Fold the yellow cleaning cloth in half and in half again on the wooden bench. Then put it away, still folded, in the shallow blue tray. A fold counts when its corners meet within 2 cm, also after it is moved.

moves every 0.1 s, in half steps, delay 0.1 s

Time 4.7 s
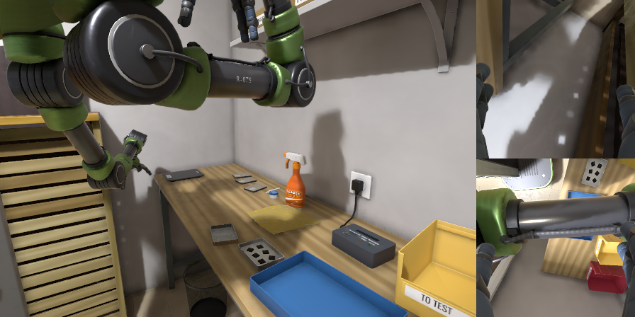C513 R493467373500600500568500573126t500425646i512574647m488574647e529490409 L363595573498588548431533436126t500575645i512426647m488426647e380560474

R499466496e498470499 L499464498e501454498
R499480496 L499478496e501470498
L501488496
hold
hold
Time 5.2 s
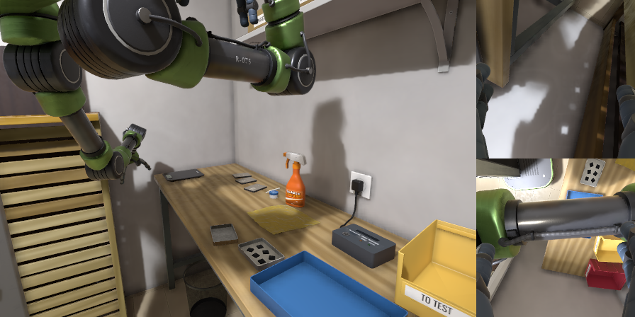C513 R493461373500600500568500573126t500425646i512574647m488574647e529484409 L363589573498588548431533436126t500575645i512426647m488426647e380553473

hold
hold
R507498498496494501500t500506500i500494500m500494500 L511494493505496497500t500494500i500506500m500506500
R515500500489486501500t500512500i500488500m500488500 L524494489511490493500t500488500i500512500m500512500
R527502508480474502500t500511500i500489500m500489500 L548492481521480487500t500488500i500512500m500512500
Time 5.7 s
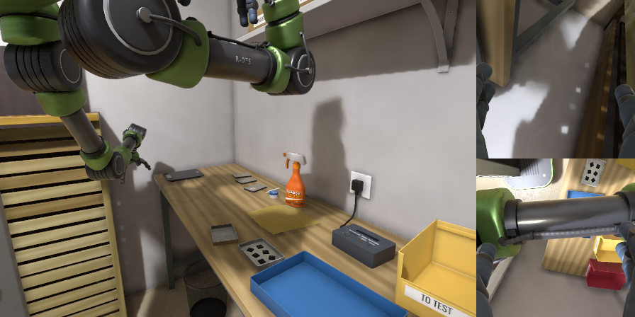C513 R494461373500600499567501574124t500429646i512570647m488570647e528484409 L364589573498587549432534435124t500571646i512430647m488430647e380553473

R538506512472464504500t500511499i500490499m500490499 L566490474528474483500t500489500i500511500m500511500
R547508518463452503500t500511499i500490499m500490499 L586488464534466477500t500489500i500511500m500511500
R554510521457444504500t500511500i500489500m500489500 L603482456538460470500t500489500i500511500m500511500
R558514528455440503500t500512500i500488500m500488500 L614476447538456464500t500489500i500511500m500511500
R560518537455438503500t500513500i500487500m500487500 L621468441536454459500t500489500i500511500m500511500
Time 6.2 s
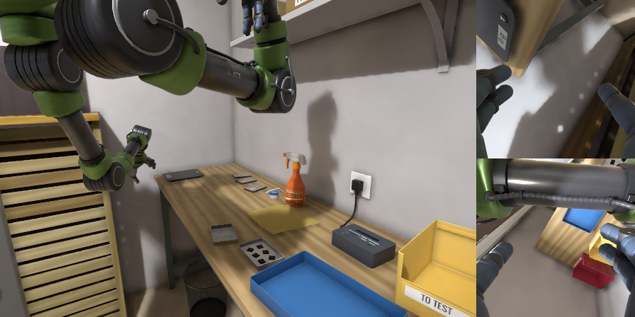C513 R502462376501597476543522588088t500447645i512552647m488552647e519495415 L380586568497576566453557433087t500553646i512448647m488448647e384559462

R563524547457436504500t500512500i500488500m500488500 L625464434531456455500t500489500i500511500m500511500
R563530553459434504500t500512500i500488500m500488500 L628462430525456453500t500489500i500511500m500511500
R565536560461434505500t500512500i500488500m500488500 L630464429517458451500t500489500i500512500m500512500
R564544564463432503500t500512500i500488500m500488500 L630466429511460449500t500488500i500512500m500512500
R564550570465432504500t500508500i500492500m500492500 L632470430505462449500t500488500i500512500m500512500
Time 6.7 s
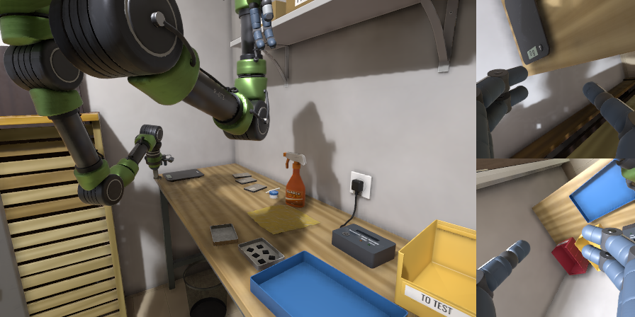C513 R516468386514586451501549587051t500466646i512533647m488533647e504512419 L406579555496563578496578437054t500536646i512465647m488465647e389566447

R563558576467430505500t500508498i500494499m500494499 L632472432501464450500t500496499i500503499m500503499
R561566579469430507500t500503500i500497500m500497500 L634476432494464452500t500486496i500511497m500511497
R563574582470430508500t500506499i500496499m500496499 L635480435489466453500t500496499i500503499m500503499
R562582584472428508500t500514496i500489497m500489497 L636484437484468455500t500489497i500509498m500509498
R562590586476428509500t500502500i500498500m500498500 L638488440479468458500t500503502i500499502m500499502
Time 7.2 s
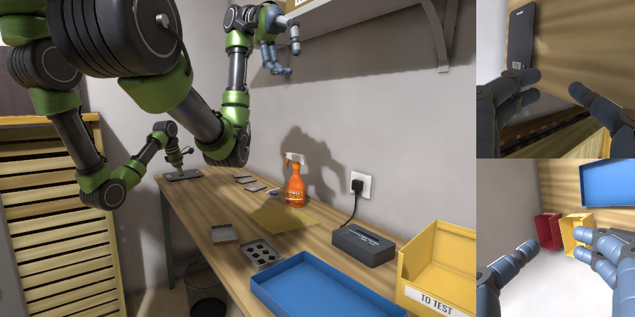C513 R529480402536575444461567563032t500476645i512525646m488525646e491529415 L433575541497565576538571440028t500522644i512477645m488477645e393567441

R562600586478426510500t500507498i500494499m500494499 L640492440476468461500t500497500i500502500m500502500
R562608586482426511500t500493503i500504502m500504502 L640496440473468465500t500505502i500497501m500497501
R562614584485426514500 L640498440470468468500
R561618581489428515500t500493502 L638500438470466470500
R560622577494432519500 L638500438468464474500
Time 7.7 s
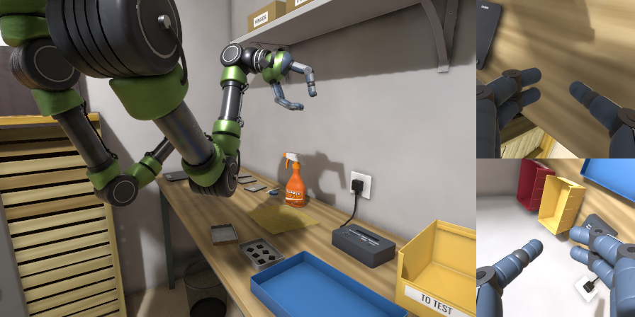C513 R543501421556571457432569525029t500477645i512523646m488523646e484544405 L461574529499578563567547442030t500524645i512477646m488477646e402565444

R557626574499436523500 L638502438466462475500
R554630571503440526500 L636504437465460479500
R548632569506444529500 L636504437464458481500
R542634567509448532500 L634506437464454483500
R534636565512454537500 L634506437464450483500
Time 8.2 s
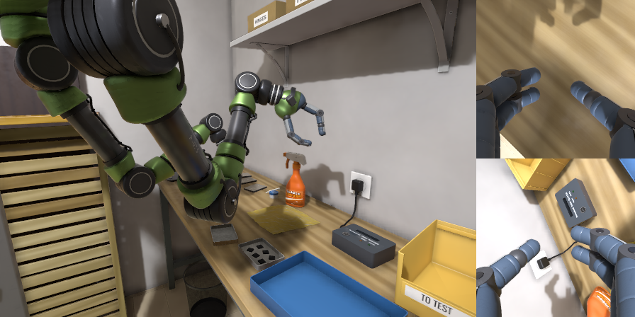C513 R554528437556580481417556491032t500475646i512524647m488524647e483554392 L489575516497591542587523456031t500525645i512476646m488476646e415559448

R527640563512462541500 L634510437463446484500
R517642560511468547500 L634512437465444485500
R504644554508474550500 L631514440467442486500
R494644548506480554500 L624516442469440486500
R483636541503484551500 L611516450472444487500
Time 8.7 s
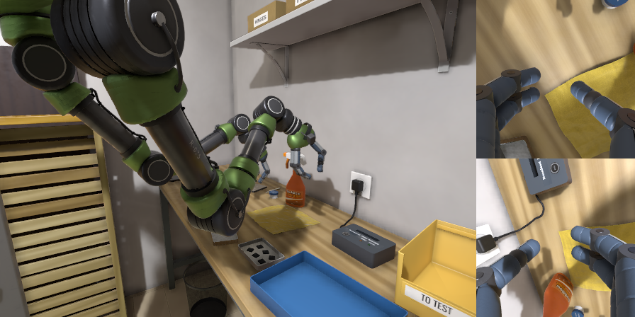C513 R557558450531595497409529471032t500475646i512524647m488524647e486557384 L517578503495599516599507489031t500525645i512476646m488476646e431550451

R477622533502490549500 L594514458476450489500
R476596524501492538500 L572512470482460490500
R481570515501496530500 L551508478488470492500
R487540509501496517500 L529504486494482494500
L512502493
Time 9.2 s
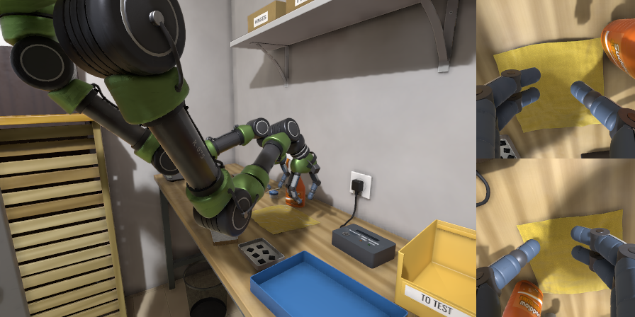C513 R552580457502600499406502465032t500475646i512524647m488524647e490557384 L534581495499600500598501519031t500525645i512476646m488476646e442541451

hold
R498498499
L498498499500500500500
hold
hold
hold
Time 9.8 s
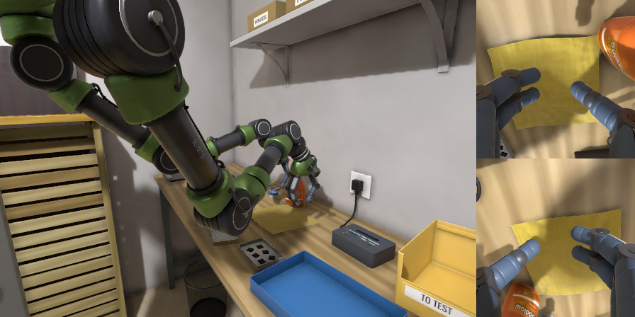C513 R552582457500600500406500465032t500475646i512524647m488524647e490556384 L535582495500600500598500521031t500525645i512476646m488476646e443541450

L496498499
R496496499 L494498500
hold
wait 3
R493516502500502500500 L492516500500498500500
R486534506 L487534502500496500500
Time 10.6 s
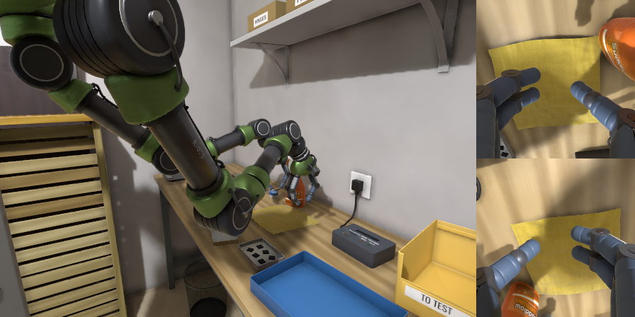C513 R552582457500600500406500465032t500475646i512524647m488524647e490556384 L535582495500600500598500521031t500525645i512476646m488476646e442541451

R476564511 L477564506500492500500
R468580515500502500500 L472580508500490500500
R468586515 L473586506501490498500
R476578511 L480578504
R486566506 L487566500
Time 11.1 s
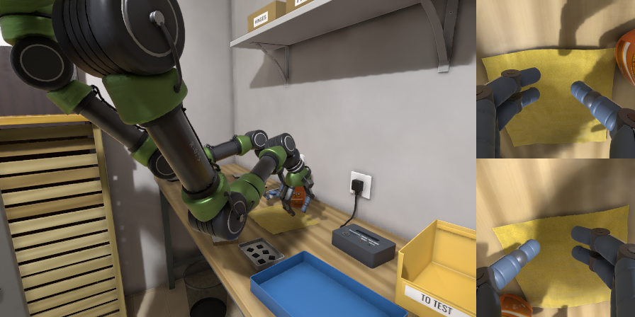C513 R548593459500600499406500466032t500475646i512524647m488524647e487558382 L531593496500600499597500526031t500525645i512476646m488476646e439545450

R493554502 L494552500
R496534499502500501500 L496534499
R498516499
hold
hold
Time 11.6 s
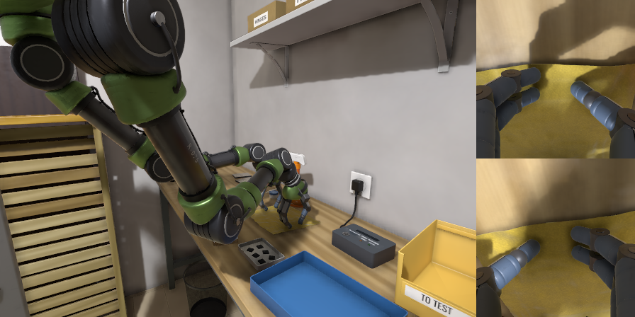C513 R546604460500600500406500466032t500475646i512524647m488524647e485559381 L530604496500600500596500527031t500525645i512476646m488476646e437546449

hold
R498500499 L499500498
R499502498 L499502498
R499504498 L499506498
R499506498 L498506499
R498506499 L498506499
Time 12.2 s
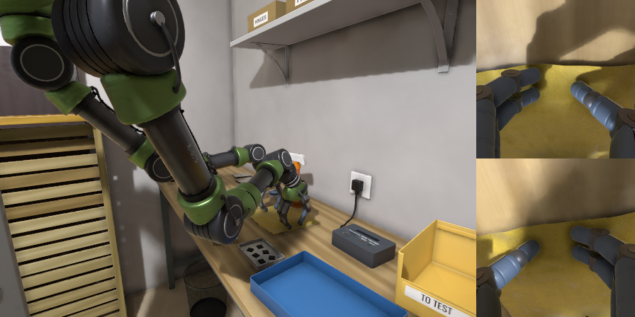C513 R546605460500600500406500466032t500475646i512524647m488524647e485559380 L530605496500600500596500527031t500525645i512476646m488476646e437547449

R498508499 L498506499
L498508499
Lt500501500i500500501
hold
Lm500500501
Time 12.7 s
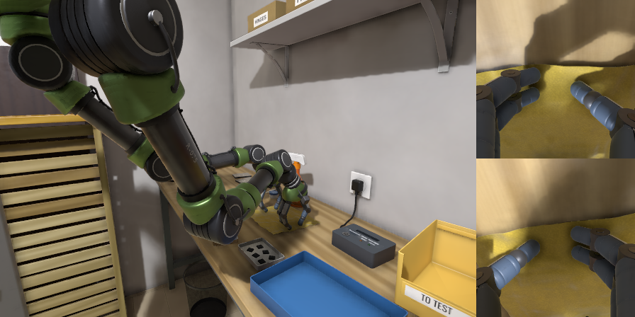C513 R546605460500600500406500466032t500475645i512524646m488524647e485559381 L530605496501600500596499527032t500525645i512476646m488476646e437546449

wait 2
Rt500505500i500496500m500495500 Lt500496500i500505500m500505500
L498506499
Rt500505500i500496500m500495500 L499506498t500495500m500505500
R498504499t500505500i500496500m500495500 Lt500495500i500504500m500505500
Rt500505500i500496500m500495500 L497504497i500504500m500504500
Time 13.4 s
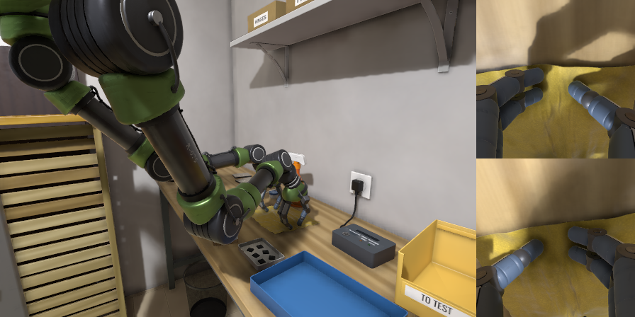C513 R546605460500600500406500466025t500479645i512521646m488520646e485559381 L530605496500600500596500527024t500522645i512480646m488480646e437546449

Rt500505500m500495500 Lt500495500m500504500
Rt500505500i500496500m500495500 Lt500495500i500504500m500504500
Rt500504500m500495500 L497506497t500495500m500504500
R499506498t500504500i500497500m500495500 Lt500495500i500504500m500504500
Rt500504500i500497501m500495500 Lt500495500i500504501m500504500
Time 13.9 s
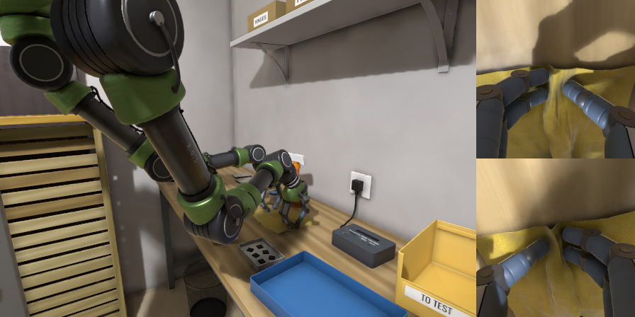C513 R546605460500600500406500466012t500486645i512515646m488513646e485559381 L530605496501600500596499527014t500516646i512485646m488486646e437546449

Rt500504500i500497501m500495500 Lt500495500m500504500
Rt500504500i500496500m500496500 Lt500495500i500504500m500504500
R498504499t500504500i500496500m500495500 L496508499t500495500i500505500m500504500
Rt500504500i500496500m500495500 Lt500495500m500505500
R498506499t500504500 Lt500495500i500504500
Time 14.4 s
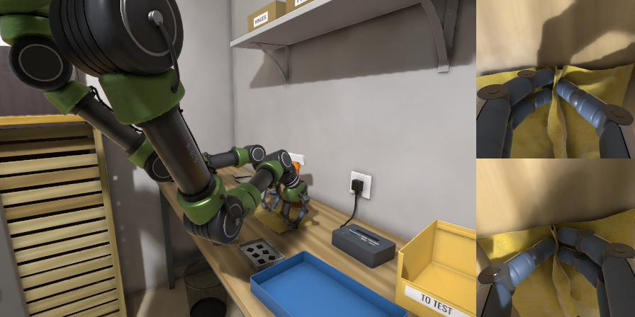C513 R546605460500600500406500466000t500492645i512510646m488507646e485559381 L530605496501600500596499527001t500509645i512491646m488491646e437546449

Rt500505500i500496501m500495500 L496506499t500497500i500504500m500505500
Rt500501500m500499500 Lt500500499i500505500m500505500
R497506497t500500499i500495500 Li500506500m500506500
Rt500500499i500494499 Li500506499m500506499
R499506498i500496499 Lt500495499i500502499m500502499
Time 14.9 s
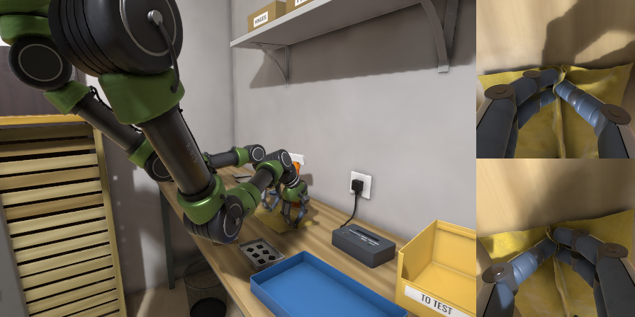C513 R546605461500600500406500466000t500492646i512506647m488506647e486559381 L530605496501600500596499527000t500509646i512495647m488495647e437546449

Rt500505498m500496498 L498506499t500491497i500503498m500504498
Rt500509497i500495498m500494498 Lt500488495i500506496m500506496
Rt500511496i500493497m500492497 Li500507497m500507496
hold
Ri500493497
R498504499 L497506497
hold
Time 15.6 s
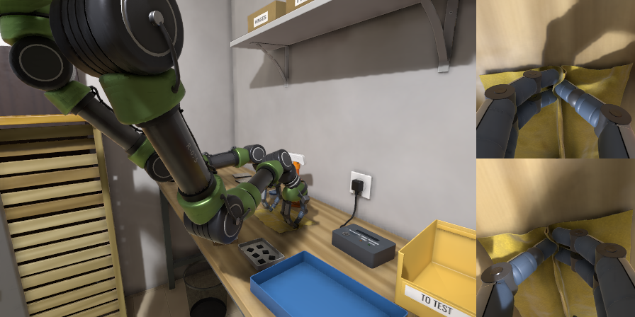C513 R546605461500600500406500466000t500492646i512505647m488505647e485559381 L530605496501600500596499527000t500508646i512495647m488496646e437546449

hold
R498506499 L497506497
L497506495
hold
R496504499
hold
L497508497
R498506499
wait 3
R498488499 L497490497
R498470499 L497472497499500502500
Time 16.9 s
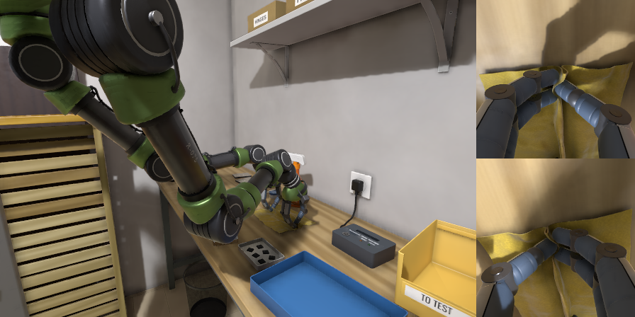C513 R546605461500600500406500466000t500493646i512505647m488505647e485559381 L530605496501600500596499527000t500508646i512495647m488496646e437546449

R498444499501500498500 L499444498
R500422500501500496500 L500422500501500498500
R502418501506500487500 L504416501505500489500
R508426502510500476500 L508426502511500478500
R513448504514500467500 L513448506514500467500
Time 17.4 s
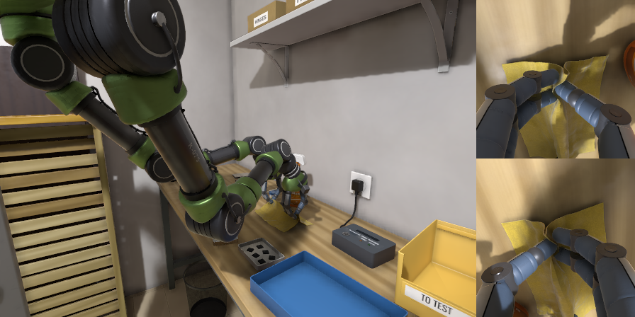C513 R546595461502600501406502466000t500493646i512505647m488505647e486559382 L530595496502600501596498527000t500508646i512495647m488496646e437547449

R517464507517500459500 L517464507518500462500
R519476508519500458500 L518478510519500458500
R519482508519500458500 L519482508519500458500
R520484508519500458500 L519482508519500458500
R519484508519500458500 L519482508519500458500
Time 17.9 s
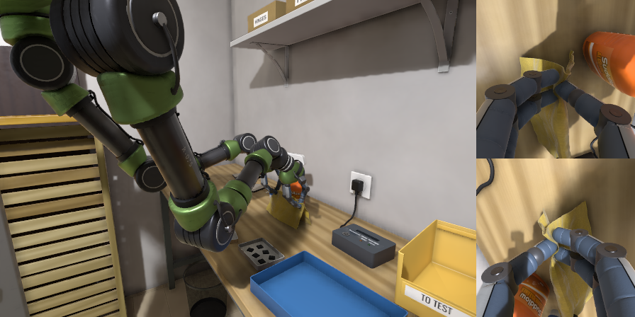C513 R550587463528595512410530468000t500493646i512505647m488505647e480562377 L535587498527596512592471526000t500508646i512495647m488496646e429554444

R515486507518498462500 L515484507516500461500
R513488506514498469500 L513488506514500467500
R507490504510500480500
R503496503505500489500 L503496503505498489500
R500498500 L500498500
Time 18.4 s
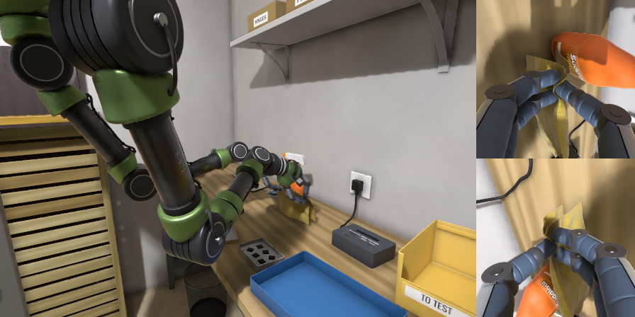C513 R554584465550584522421554472000t500493646i512505647m488505647e476565371 L538584500550584522582446521000t500508646i512495647m488496646e422559441

hold
hold
hold
hold
hold
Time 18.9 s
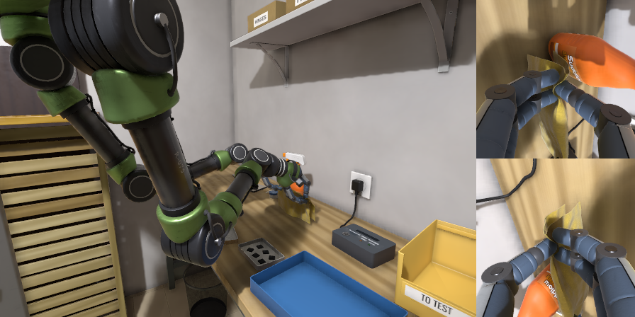C513 R555584465551583523422556473000t500493646i512505647m488505647e476565371 L539584500551583523581445521000t500508646i512495647m488496646e422559441

hold
L501498498
hold
hold
hold
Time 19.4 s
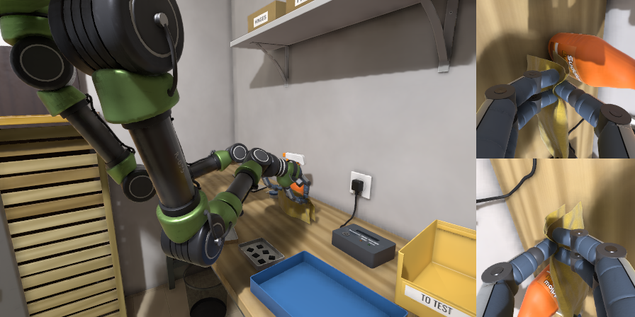C513 R555584465551583523422556473000t500493646i512505647m488505647e476565371 L539584500551583523581445521000t500508646i512495647m488496646e422559441

hold
hold
hold
R486506491502500494500 L483506493502502494500
R469514484504500489500 L469514486506502487500
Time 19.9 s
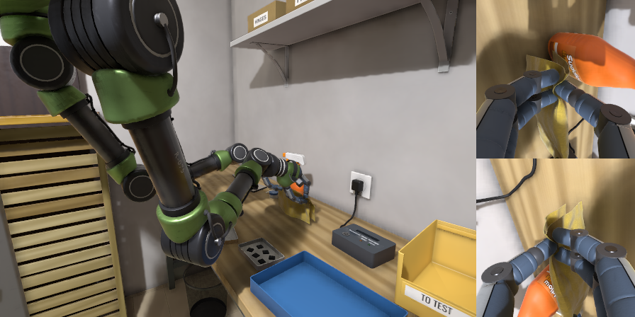C513 R555584465551583523422556473000t500493646i512505647m488505647e476565371 L539584500551583523581445521000t500508646i512495647m488496646e422559441

R451526477505500485500 L448524478507502483500
R438530471507500483500 L437530472507502483500
R432536469507500485500 L432534471507500485500
R432538469505500489500 L432538471505500489500
R436544470504500493500 L436544470504500493500
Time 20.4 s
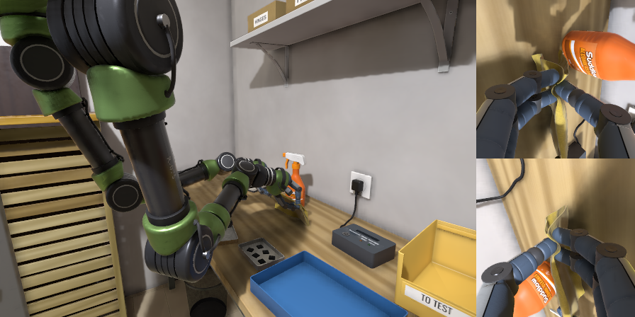C513 R546588461559577526427564475000t500493646i512505647m488505647e470568362 L530588496559577525575437518000t500508646i512495647m488496646e410565435

R438548471502500494500 L438548471502500494500
R442552472501500496500 L442552472501500496500
R446554473501500496500 L443554474501500496500
R453548477 L453548477
R462540482 L462540482
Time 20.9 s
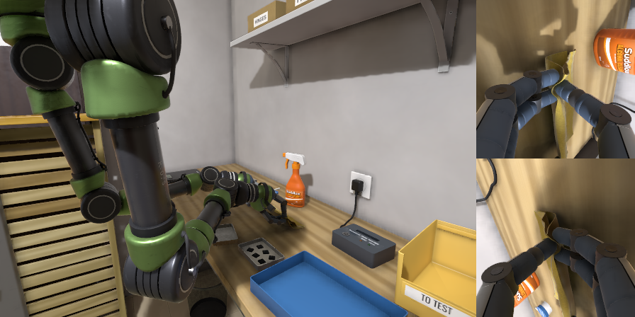C513 R534598455562574527430567476000t500493646i512505647m488505647e465570352 L518598490562574527573433517000t500508646i512495647m488496646e397569427

R476526489 L476526489501500498500
hold
hold
hold
hold
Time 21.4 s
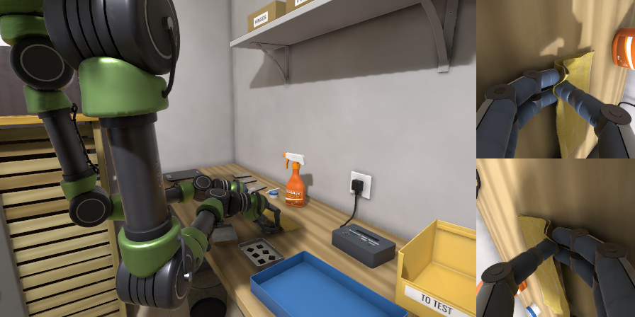C513 R529603453562573527431568476000t500493646i512505647m488505647e464570349 L513604488563573527572432517000t500508646i512495647m488496646e392570424

hold
R499496498t500507496i500495497m500495497 L498496499t500492497i500504498m500504498
R497494497t500497498i500505499m500505499 L496492499t500502499i500495500m500494500
R495492496t500485500i500516500m500516500 L494490498499500502500t500514500i500484500m500483500
R493490496499500502500t500481500i500519500m500520500 L493488496499500504500t500518500i500481500m500480500
R491486495498500506500t500485501 L492484493498500506500
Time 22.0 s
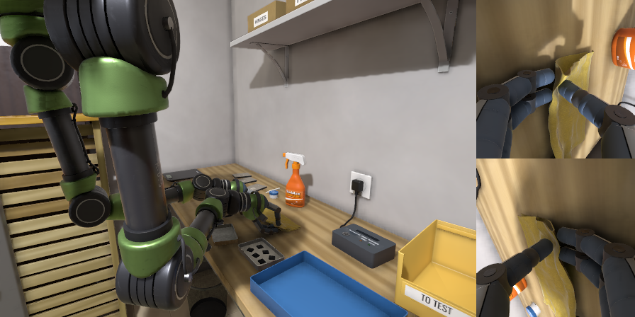C513 R528603453562573527430568476012t500485645i512514646m488513646e464570349 L512603488562573527572433517012t500515645i512487647m488487646e392570424

R487482494495500511500i500508500 L490480493497500510500
R487478494494502513500 L488480492494500513500m500496500
R485478493494502513500 L487478494493500515500
R487478494494500513500 L487478494493500515500
R487480494495500515500 L487478496493500515500
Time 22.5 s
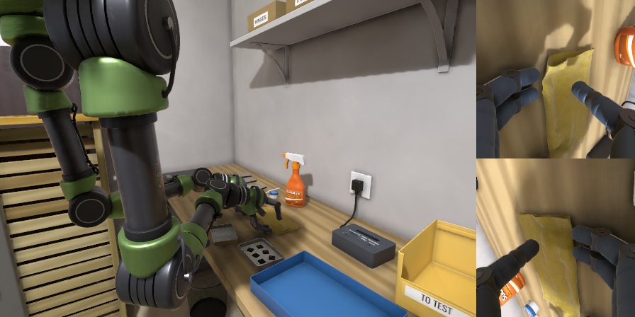C513 R526599452557579524425562475034t500474646i512525646m488525646e464570349 L510599487557579524577439518034t500526645i512475647m488475646e392570424

R490480499497504516500 L490476497493500515500
R493484504499510516500 L495474503493500515500
R498486512502518520500 L505468512491502516500
R502488520506526523500 L513462521489502515500
R507488525509532526500 L521454527488504517500
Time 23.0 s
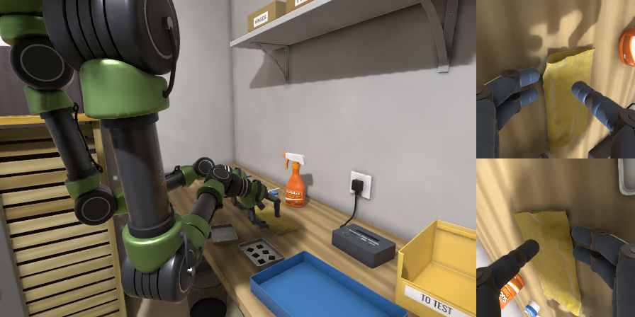C513 R524596452548585521417552479034t500474646i512525646m488525646e465570352 L509595488548585520583448521034t500526645i512475647m488475646e395569426

R508488530511536526500 L523454528488504519500
R509490532508538528500 L523458528487504521500
R507490531506540527500 L523468528485504521500
R507492531506542527500 L522474530485504521500
R508494530505542525500 L522480530485504521500
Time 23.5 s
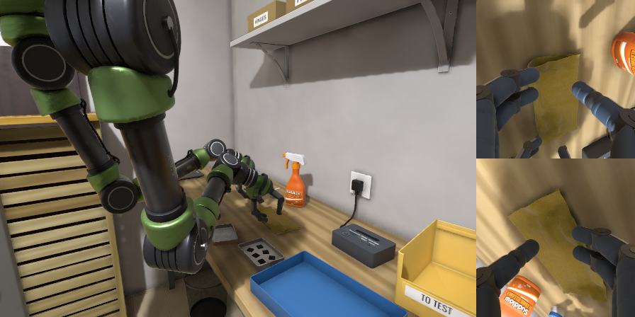C513 R526595459536592515407536505034t500474646i512525646m488525646e468567367 L514587493536593511590462523034t500526645i512475647m488475646e407565435

R510494530505542525500 L524480530485504521500
R510494530505540525500 L525482528485504521500
R510496530503542526500 L525484528485504521500
R510500530501542525500 L525490528485504521500
R510502530499542523500 L524494530486504519500
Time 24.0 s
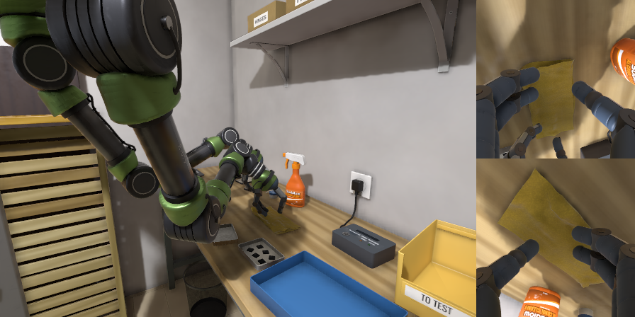C513 R528594465523597510408519533034t500474646i512525646m488525646e474561382 L518584499522597500595478523034t500526645i512475647m488475646e421558446

R509504532499542523500 L524496530486504519500
R509506532497544522500 L522496530486504519500
R510506530497544522500 L523496528486504519500
R508506528495542522500 L523498528486504519500
R507506525496536520500 L520498525486504517500
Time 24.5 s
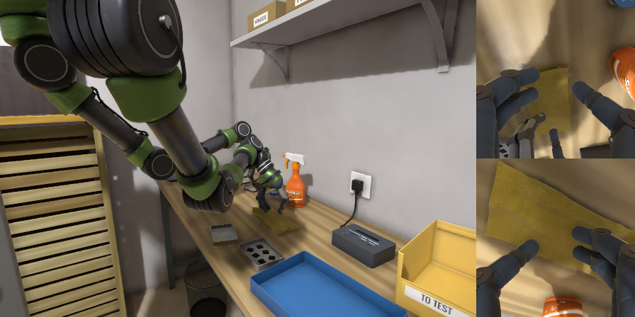C513 R529596472509600503420506560034t500474646i512525646m488525646e481551397 L523584506508599489597494522034t500526645i512475647m488475646e432547455

R505516518497528516500 L516496517490504514500
R503528509497518510500 L507496511
R501538504498510506500 L503496503
R500540500
R499528498499502502500
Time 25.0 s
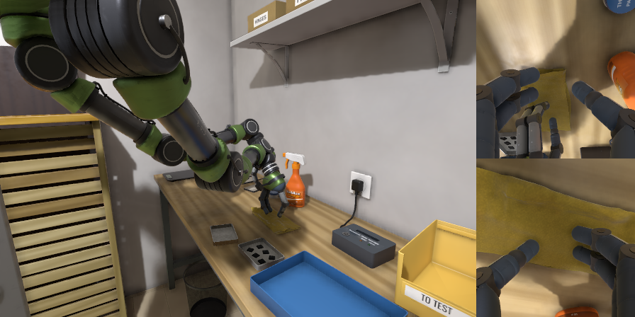C513 R530601475501600500431500572034t500474646i512525646m488525646e487541406 L526584509501599483598503520034t500526645i512475647m488475646e439537462

hold
R499504498
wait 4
R499500498
hold
R499502498
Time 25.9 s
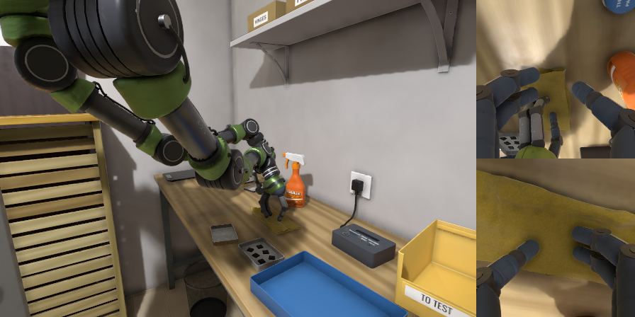C513 R530604475500600500431500572034t500474646i512525646m488525646e487540407 L526584509501599483598503520034t500526645i512475647m488475646e439537462

R499502498
R499502498
R499502498500494500500
R501500498500484500500
R502500499500472500500
